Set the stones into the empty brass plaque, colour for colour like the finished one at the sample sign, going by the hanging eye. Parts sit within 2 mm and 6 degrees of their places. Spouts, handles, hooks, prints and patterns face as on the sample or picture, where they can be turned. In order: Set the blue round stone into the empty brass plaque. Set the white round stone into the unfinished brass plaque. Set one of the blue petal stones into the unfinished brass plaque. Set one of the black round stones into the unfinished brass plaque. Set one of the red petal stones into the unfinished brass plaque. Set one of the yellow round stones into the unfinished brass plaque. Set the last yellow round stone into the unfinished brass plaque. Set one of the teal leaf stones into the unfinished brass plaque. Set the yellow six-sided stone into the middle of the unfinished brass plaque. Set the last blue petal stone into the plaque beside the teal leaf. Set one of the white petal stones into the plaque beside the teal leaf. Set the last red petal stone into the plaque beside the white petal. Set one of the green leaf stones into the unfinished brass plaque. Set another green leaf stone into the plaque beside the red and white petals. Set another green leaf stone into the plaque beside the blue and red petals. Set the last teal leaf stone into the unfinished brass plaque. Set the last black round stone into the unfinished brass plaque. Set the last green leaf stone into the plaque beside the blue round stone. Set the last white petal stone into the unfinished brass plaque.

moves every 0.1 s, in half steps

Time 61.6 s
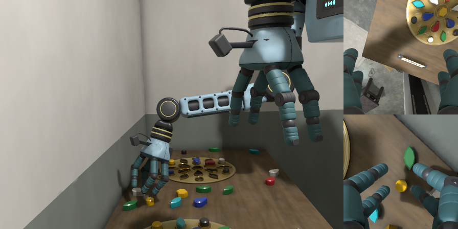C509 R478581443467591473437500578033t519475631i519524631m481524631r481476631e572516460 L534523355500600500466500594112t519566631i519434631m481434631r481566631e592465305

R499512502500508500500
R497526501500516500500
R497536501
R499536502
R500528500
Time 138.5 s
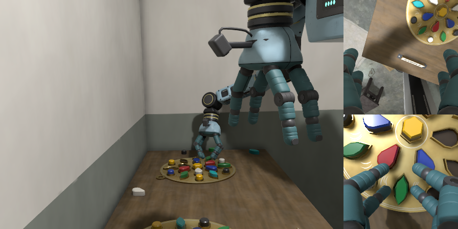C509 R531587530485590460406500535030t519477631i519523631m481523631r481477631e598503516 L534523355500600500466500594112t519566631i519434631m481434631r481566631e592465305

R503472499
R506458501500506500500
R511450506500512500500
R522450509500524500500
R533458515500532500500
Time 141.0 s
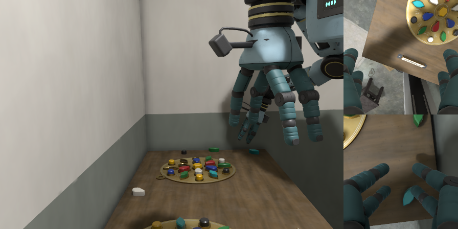C509 R574576556459591509523501597030t519477631i519523631m481523631r481477631e632500488 L534523355500600500466500594112t519566631i519434631m481434631r481566631e592465305

R546516524500550500500
R538524518500544500500
R526526511502532501500
R517522507501522498500
R509514505
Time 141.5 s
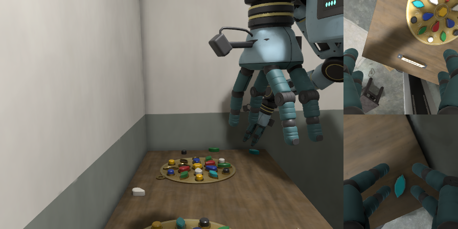C509 R581580560463591520549501587030t519477631i519523631m481523631r481477631e631503484 L534523355500600500466500594112t519566631i519434631m481434631r481566631e592465305

R504506502500506500500
hold
hold
hold
R499514497
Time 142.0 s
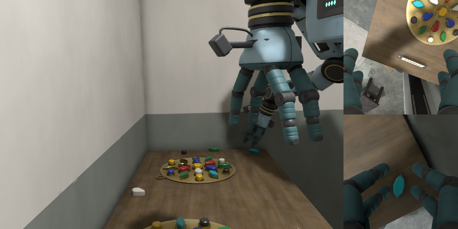C509 R581581560463591521551501586030t519477631i519523631m481523631r481477631e630503484 L534523355500600500466500594112t519566631i519434631m481434631r481566631e592465305

R496526495
R496536495
R496536498
R498530499
R501522498
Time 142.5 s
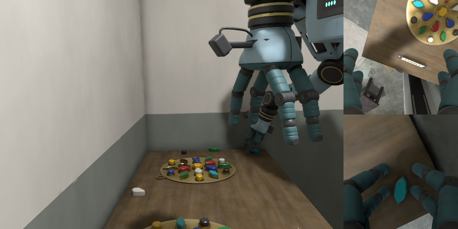C509 R580587559463591521551501586030t519477631i519523631m481523631r481477631e628505484 L534523355500600500466500594112t519566631i519434631m481434631r481566631e592465305

hold
hold
hold
Rt500505500i500494500m500496500r500504500
hold
Rt500505500i500494500m500496500r500504500
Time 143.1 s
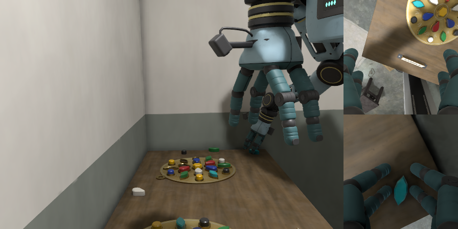C509 R581588559463591521551501586023t519480631i519520631m481520631r481479631e628505484 L534523355500600500466500594112t519566631i519434631m481434631r481566631e592465305

Rt500504500i500496500m500496500r500504500
Rm500496500r500504500
Rt500503499i500495498m500497499r500503499
R500498500t500507498i500489496m500490497r500510497
R500488500t500499500i500501500m500498500r500502500
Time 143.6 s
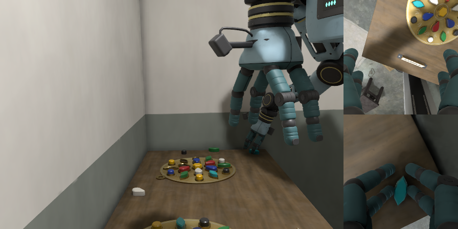C509 R581588559463591521551501586010t519486630i519512630m481516631r481483630e628505484 L534523355500600500466500594112t519566631i519434631m481434631r481566631e592465305

R500476500t500498501r500502501
R492460498i500505502
R479450493500502500500m500498500r500503500
R455448488500506500500
R429450481500510500500m500497500r500504499
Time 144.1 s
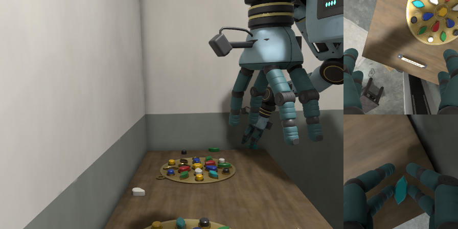C509 R578581558464591522552500585015t519484631i519515631m481517632r481483632e629504483 L534523355500600500466500594112t519566631i519434631m481434631r481566631e592465305

R401462474500512500500
R386474468500514500500m500496499
R373486466500516500500
R370492464500516500500r500504499
R370496464502516501500m500495498
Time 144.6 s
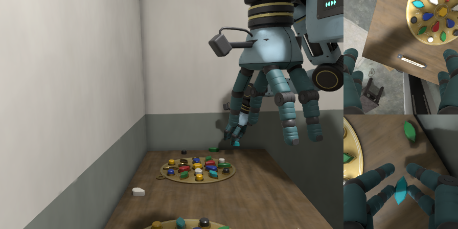C509 R556577552467591525560500580015t519484631i519515631m481517632r481483632e621510480 L534523355500600500466500594112t519566631i519434631m481434631r481566631e592465305

R370496464502516501500
R370496464502516501500
R370496464500516500500m500495498r500505498
R370496464499516502500
R372498465499516502500
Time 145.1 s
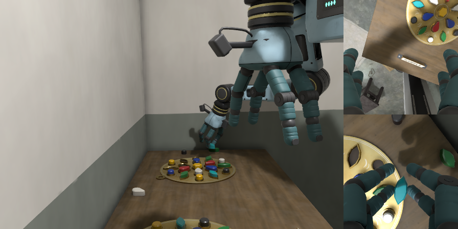C509 R531576545469591528568500573015t519484631i519515631m481517631r481483632e603517477 L534523355500600500466500594112t519566631i519434631m481434631r481566631e592465305

R378504466500516500500
R386512468500514500500
R404520473502514501500m500494498r500506498e420502499
R425524479502512501500
R451524486502510501500
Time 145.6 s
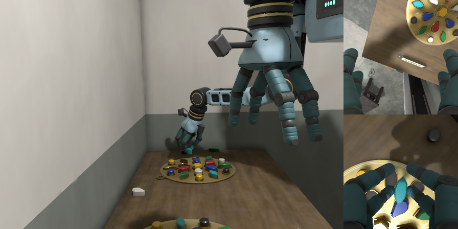C509 R509579539472591532575500566015t519484631i519515631m481517631r481483631e586519476 L534523355500600500466500594112t519566631i519434631m481434631r481566631e592465305

R472518492
R488512494
hold
Rm500493498r500507498
Rr500507497
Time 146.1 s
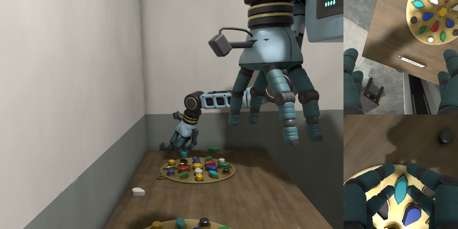C509 R505582537473591533577500564015t519484631i519515631m481517631r481483631e582519476 L534523355500600500466500594112t519566631i519434631m481434631r481566631e592465305

hold
hold
hold
R504508502
R504516500500502500500r500507498
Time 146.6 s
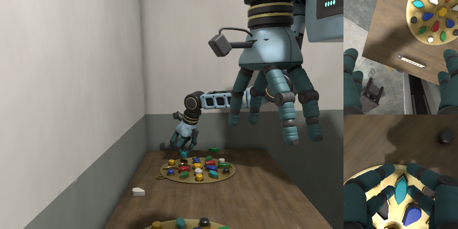C509 R505582537473591533577500564015t519484631i519515631m481517631r481484631e582519476 L534523355500600500466500594112t519566631i519434631m481434631r481566631e592465305

R504522500m500492498
R503524499
R502520501r500508498
R502514501t500494500i500506500m500498498r500502498
R502508501t500492500i500508500m500502498r500499498
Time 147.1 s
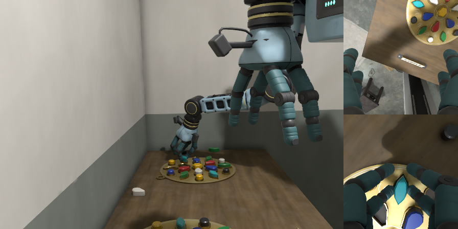C509 R506586538474591533577500563017t519483631i519516631m481516631r481483631e581518476 L534523355500600500466500594112t519566631i519434631m481434631r481566631e592465305

Rm500503498r500498499
Rm500503498r500497499
Rm500504500r500496500
Rm500504501r500496501
Rr500497501
R501496498m500502501r500498501
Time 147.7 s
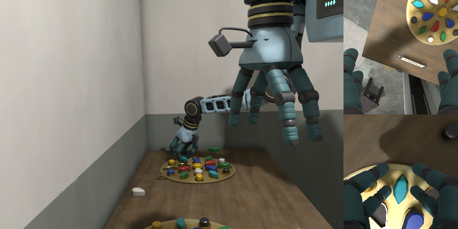C509 R506587538473591533577500563031t519476631i519523631m481522630r481478631e581518477 L534523355500600500466500594112t519566631i519434631m481434631r481566631e592465305

R501492498
R503484499
R502472501
R504460509501504503500
R505450521503508504500t500499500i500501500m500502500r500498500
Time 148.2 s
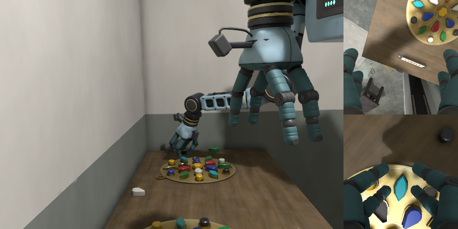C509 R506583538473590533578500563031t519476631i519523631m481523631r481477631e582519476 L534523355500600500466500594112t519566631i519434631m481434631r481566631e592465305

R507450544508516506500
R509456565512524508500m500501500
R511470587515530510500
R511484600520534510500
R512496603520536510500
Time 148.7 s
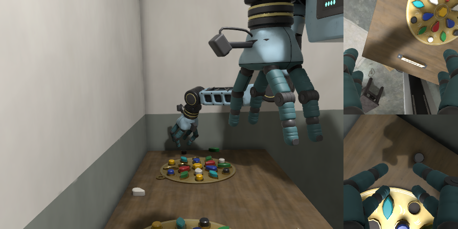C509 R507576553475586545588500548033t519476631i519524631m481524631r481475631e579518478 L534523355500600500466500594112t519566631i519434631m481434631r481566631e592465305

R511504600522536509500e466492534
R510514584520534508500
R511522566520530506500
R507522542515524506500
R506520523512516504500
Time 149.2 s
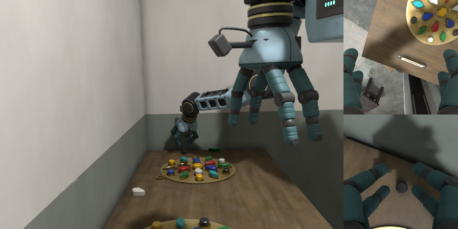C509 R508579567482578560596500529033t519476631i519524631m481524631r481475631e573517483 L534523355500600500466500594112t519566631i519434631m481434631r481566631e592465305

R503512511
hold
hold
hold
hold
R501512498500502500500
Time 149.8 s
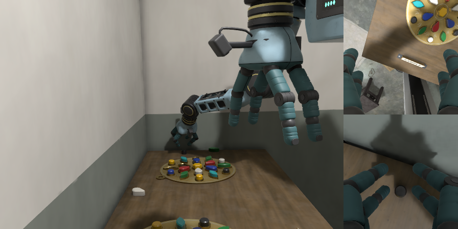C509 R508580568483577562596500527033t519476631i519524631m481524631r481475631e571516484 L534523355500600500466500594112t519566631i519434631m481434631r481566631e592465305

R501524498500504500500
R501534498
R501534498
R503528499
R503520499
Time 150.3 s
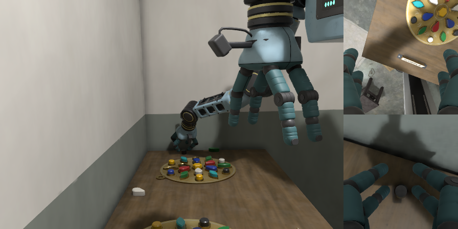C509 R508587568484577562597500525033t519476631i519524631m481524631r481475631e569515485 L534523355500600500466500594112t519566631i519434631m481434631r481566631e592465305

hold
hold
hold
Rt500506500i500495500m500496500r500505500
hold
Rt500506500i500495500m500496500r500505500
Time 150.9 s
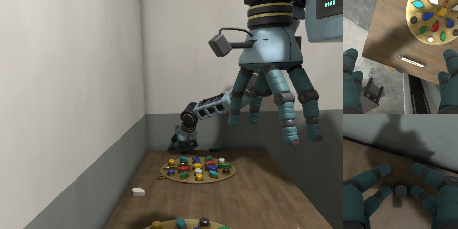C509 R508588568484577562597500525025t519480631i519521631m481522631r481478631e569515486 L534523355500600500466500594112t519566631i519434631m481434631r481566631e592465305

Ri500496500m500496500r500505500
Ri500499500m500499500r500501500
Rt500506498i500492498m500493498r500507498
R503496499t500510496i500485494m500486495r500514495
R503486499t500511496i500483493m500484494r500516494
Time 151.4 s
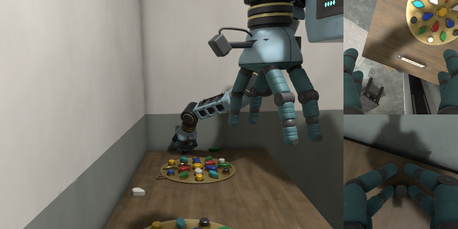C509 R508587568484577562597500525003t519490629i519509628m481518630r481483630e569515486 L534523355500600500466500594112t519566631i519434631m481434631r481566631e592465305

R504474497t500496502i500504502m500499501r500500501
R506460489500496500500t500492503i500510504m500499501
R513450475500492500500
R523446451500484500500r500502500
R534450425500478500500m500497500e581518436
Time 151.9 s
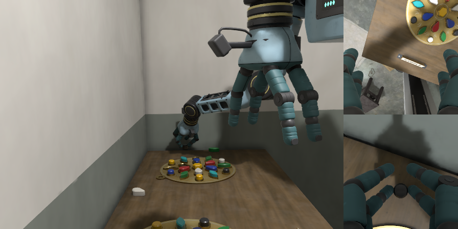C509 R510580564481577561595500530016t519484631i519516631m481518632r481482632e573517481 L534523355500600500466500594112t519566631i519434631m481434631r481566631e592465305

R543468405500472500500
R546488398500468500500r500503499
R543508405500468500500m500497499
R535522424500470500500r500504499
R523526447499478502500m500496499
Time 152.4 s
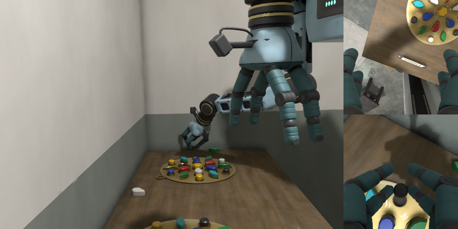C509 R518579547469577556587500548017t519484631i519516631m481518632r481482632e591519469 L534523355500600500466500594112t519566631i519434631m481434631r481566631e592465305

R515522467499484502500
R508514484r500504498
hold
Rm500496498r500505498
hold
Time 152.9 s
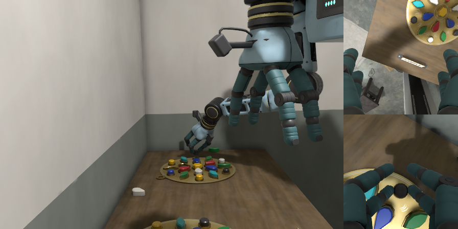C509 R519581544466577554585501553017t519484631i519516631m481518632r481482631e595518468 L534523355500600500466500594112t519566631i519434631m481434631r481566631e592465305

Rm500495498
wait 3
R500500500r500506498
Rm500494498
hold
Rr500506499
R502498501
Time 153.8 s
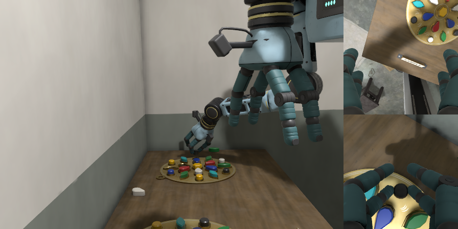C509 R519581544466577554585500553017t519484631i519516631m481518631r481482631e595518468 L534523355500600500466500594112t519566631i519434631m481434631r481566631e592465305

hold
Rm500494498
Rr500507498
R502504501
R501512498m500493498
R501520498
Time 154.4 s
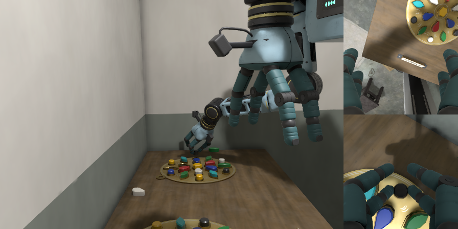C509 R519582544466577554585501553017t519484631i519516631m481517631r481482632e595518468 L534523355500600500466500594112t519566631i519434631m481434631r481566631e592465305

R501524498
R503522499
R503518499
R503512499t500492500i500508500m500501498r500499498
Rm500503498r500498498
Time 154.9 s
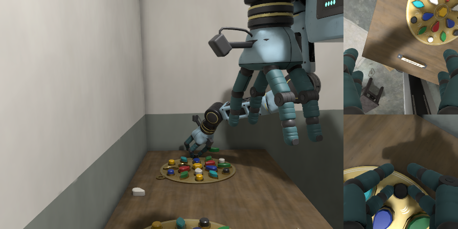C509 R519586543466577554585501553020t519482631i519518631m481518631r481482631e594518468 L534523355500600500466500594112t519566631i519434631m481434631r481566631e592465305

Rm500504499r500497498
Rm500504500r500496499
R502500501m500504501r500496501
Rr500496501
Rm500502501
R502496501
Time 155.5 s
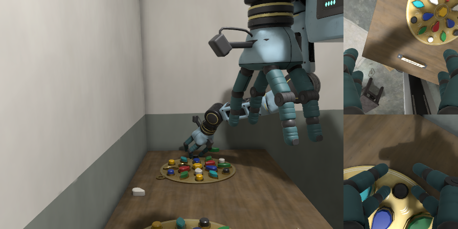C509 R519586543466577554585501553032t519476631i519524631m481524631r481476630e594518468 L534523355500600500466500594112t519566631i519434631m481434631r481566631e592465305

R502490501
R503478499e508500502
R505466503502502501500e512500499
R511454513504508502500
R527450530505516503500t500505500i500495500m500495500r500510500
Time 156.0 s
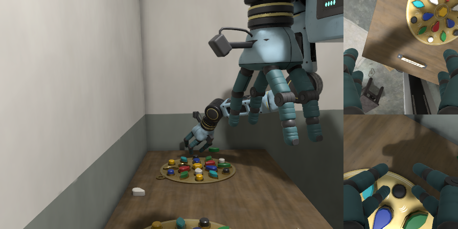C509 R520581544467576555586500551032t519476631i519524631m481524631r481476631e595518468 L534523355500600500466500594112t519566631i519434631m481434631r481566631e592465305

R543452552509526505500
R561464574513534505500t500505500m500495500r500504500
R575478591515542506500t500505500i500495500m500495500r500503500
R582492599518546505500t500505500m500495500e477502510
R584502600518548505500t500502500i500498500m500498500r500500501
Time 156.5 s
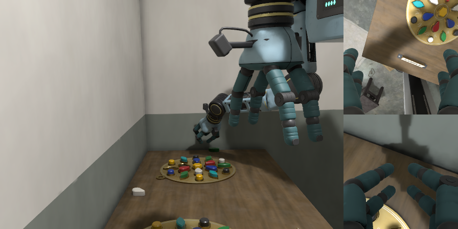C509 R532575560479570568596500529017t519484631i519517631m481516631r481484631e594518467 L534523355500600500466500594112t519566631i519434631m481434631r481566631e592465305

R576512589519548503500t500506498i500491497m500491497r500509497
R562520572517544502500t500501500i500498500m500498500r500501500
R544526550515536501500t500505498i500492497m500492497r500508497
R529524531511526501500t500498501i500502501m500502501r500498501
R516518517r500497501
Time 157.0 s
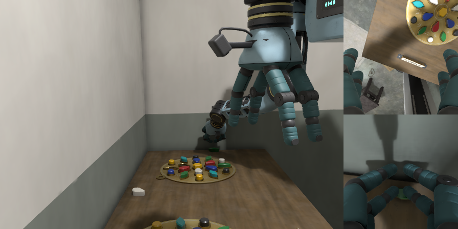C509 R542579573497563578600500504009t519487630i519512630m481511630r481489630e585519470 L534523355500600500466500594112t519566631i519434631m481434631r481566631e592465305

R508510506503508499500r500496502
R504504502
hold
hold
hold
R503506499t500502499i500497499m500497499r500504498
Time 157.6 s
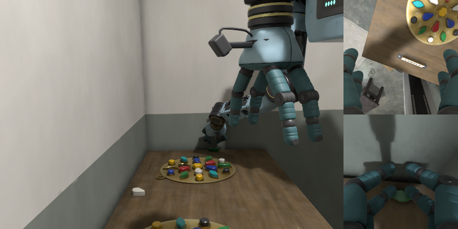C509 R543580573499562578600500502013t519485631i519514631m481514631r481486631e583519471 L534523355500600500466500594112t519566631i519434631m481434631r481566631e592465305

R504514497t500509496i500488495m500488495r500514494
R504522497t500503499i500496499m500495499r500506498
R503524499t500508497i500487495m500487495r500513495
R503520499t500495502i500505502m500505502r500495502
R502514501t500502500i500496499m500495498r500505499
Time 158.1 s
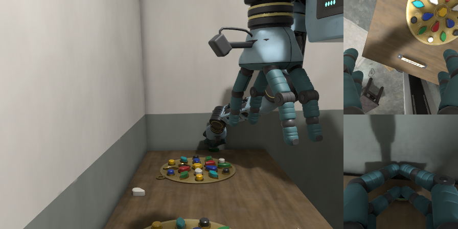C509 R543584573499562579600500502001t519490629i519507628m481508629r481493629e582519472 L534523355500600500466500594112t519566631i519434631m481434631r481566631e592465305

R501508498t500496502i500507503m500505502r500494502
R501504494m500505502r500495502
R501504489m500506503r500493503
R500504482500502500500t500499501m500503501r500493503
R499504475i500501501r500493503
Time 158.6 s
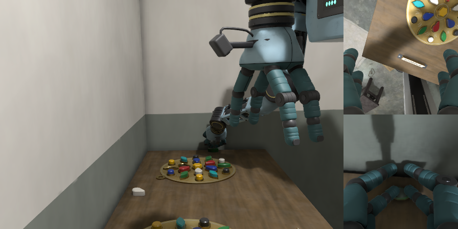C509 R543584571499562579600500502009t519487631i519512631m481513631r481490630e582519471 L534523355500600500466500594112t519566631i519434631m481434631r481566631e592465305

R499504468
R499506463r500494502
R500506462r500495502
R500506466
R500506470
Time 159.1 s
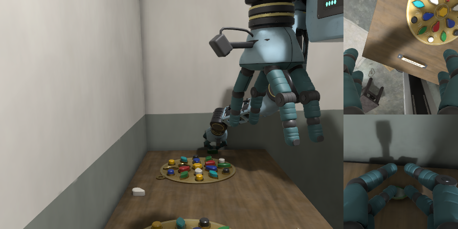C509 R542584565499561579600500501009t519488631i519513631m481513631r481486631e583518465 L534523355500600500466500594112t519566631i519434631m481434631r481566631e592465305

R499506479m500499500
R500504487
R501494494r500498501
R502484496498498499500
R502472501497494501500e522500496
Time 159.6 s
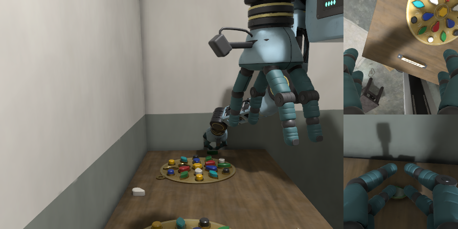C509 R542583562499562579600500502009t519488631i519513631m481512631r481485632e583518462 L534523355500600500466500594112t519566631i519434631m481434631r481566631e592465305

R504464502496490500500t500494500i500506500m500506500r500496500e536502501
R504472502491480500500t500489500i500511500m500511500r500491499e549502510
R503484504489472499500r500492499e560502520
R500494504485462499500m500507500r500495499e568500533
R499498506483456498500
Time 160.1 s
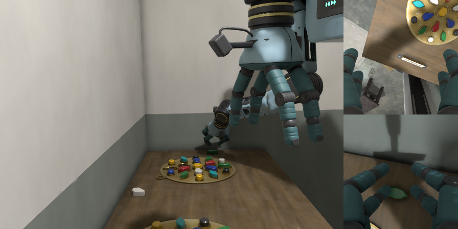C509 R542579563487567573599500517030t519477631i519523631m481522631r481477631e592518465 L534523355500600500466500594112t519566631i519434631m481434631r481566631e592465305

R499498506481452497500
R499498506482452495500
R498500504480452494500
R498500504481452493500
R498500504481450493500
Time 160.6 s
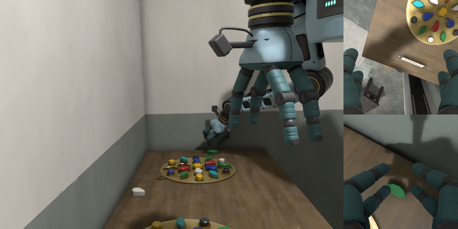C509 R541579563470576558588500547031t519477631i519523631m481523631r481477631e607516477 L534523355500600500466500594112t519566631i519434631m481434631r481566631e592465305

R498500504482450491500e565462597
R498500504483450489500
R498500504483452489500
R499502502484452487500
R497500501486452488500
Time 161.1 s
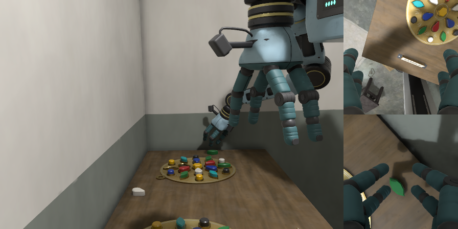C509 R539580563460584538568500573031t519477631i519523631m481523631r481477631e617509495 L534523355500600500466500594112t519566631i519434631m481434631r481566631e592465305

R497500501487452486500
R497500501488452485500
R497500501489456486500e497456575
R498500499491460486500
R500504500494470490500
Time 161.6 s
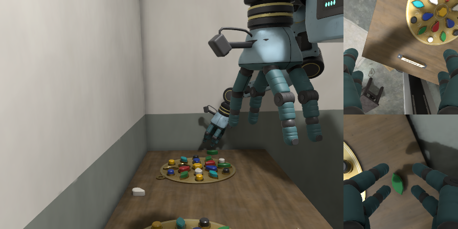C509 R538580563460590520544500590031t519477631i519523631m481523631r481477631e617500510 L534523355500600500466500594112t519566631i519434631m481434631r481566631e592465305

R500506500497480494500
hold
hold
R503500499
R503500499
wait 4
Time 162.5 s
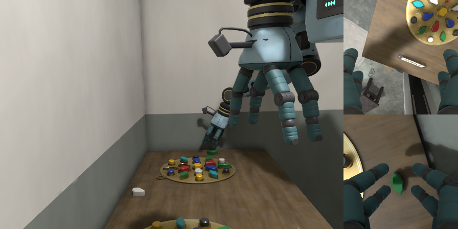C509 R538581563461591516538500593031t519477631i519523631m481523631r481477631e616499513 L534523355500600500466500594112t519566631i519434631m481434631r481566631e592465305

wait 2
R496502495500492500500
R488504492500486500500
R487508491500486500500
R489514494500488500500
R496522495
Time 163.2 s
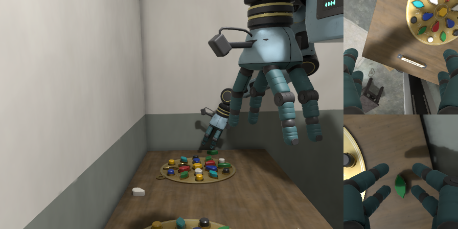C509 R536583562460591513532500595031t519477631i519523631m481523631r481477631e614499514 L534523355500600500466500594112t519566631i519434631m481434631r481566631e592465305

R501530498
R503530499
R503526499
R503516499
hold
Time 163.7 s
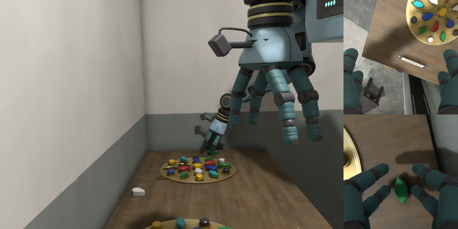C509 R536588561460591513530500595031t519477631i519523631m481523631r481477631e611500514 L534523355500600500466500594112t519566631i519434631m481434631r481566631e592465305

hold
Rt500505500i500494500m500495500r500505500
hold
Rt500506500i500494500m500495500r500505500
Rt500502500i500498500m500498500r500502500
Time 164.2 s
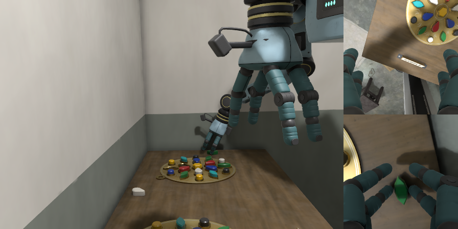C509 R536588561460591513530500595021t519482631i519518631m481519631r481481631e611501514 L534523355500600500466500594112t519566631i519434631m481434631r481566631e592465305

Rt500507498i500490497m500490497r500510497
Rt500502500i500498500m500497500r500503500
Rt500506498i500491497m500491497r500509497
R503488499t500498501i500503501m500499500r500501500
R501476498i500503501
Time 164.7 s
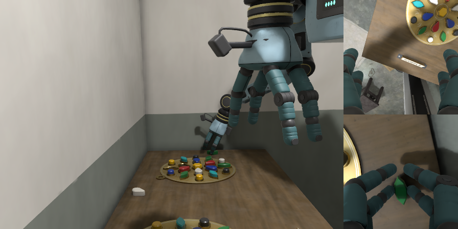C509 R536588561460591513530500595008t519487630i519511630m481517631r481483631e611501514 L534523355500600500466500594112t519566631i519434631m481434631r481566631e592465305

R495460493t500497501m500498500r500501500
R486448484500498500500r500502500
R468446466m500497500
R451450447500496500500r500503500
R435462430
